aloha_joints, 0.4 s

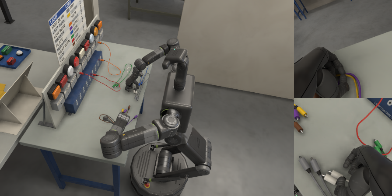R joints 87 81 -101 128 -100 50 -152, 330 -256 9, -31 14 -94, 88 41 -23, 12, tips 17 28 107, 17 66 108, 7 43 74, -10 40 66, -21 39 59. L joints 98 41 -123 129 -119 104 14, 371 265 -4, 34 3 -94, 9 -100 0, 0, tips 18 -38 106, 19 -51 108, 7 -45 62, -10 -43 56, -22 -42 51. Torso joints 279. Base. Camera 72 984 1299, 8 -68 -73, -98 -20 8
[1.711, 0.712, -2.154, 2.249, -2.085, 1.818, 0.245, 0.00, 0.018, -0.038, 0.106, 0.019, -0.051, 0.108, 0.007, -0.045, 0.062, -0.010, -0.043, 0.056, -0.022, -0.042, 0.051, 1.514, 1.422, -1.769, 2.234, -1.738, 0.867, -2.646, 0.12, 0.017, 0.028, 0.107, 0.017, 0.066, 0.108, 0.007, 0.043, 0.074, -0.010, 0.040, 0.066, -0.021, 0.039, 0.059, 0.279, 0.000, 0.000, 0.000]

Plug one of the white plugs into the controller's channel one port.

[1.709, 0.712, -2.155, 2.247, -2.088, 1.815, 0.245, 0.00, 0.021, -0.062, 0.089, 0.024, -0.029, 0.089, 0.007, -0.045, 0.063, -0.010, -0.042, 0.056, -0.021, -0.041, 0.051, 1.491, 1.402, -1.780, 2.222, -1.764, 0.841, -2.633, 0.12, 0.017, 0.029, 0.107, 0.017, 0.066, 0.108, 0.007, 0.044, 0.073, -0.010, 0.040, 0.066, -0.021, 0.039, 0.059, 0.279, 0.000, 0.000, 0.000]
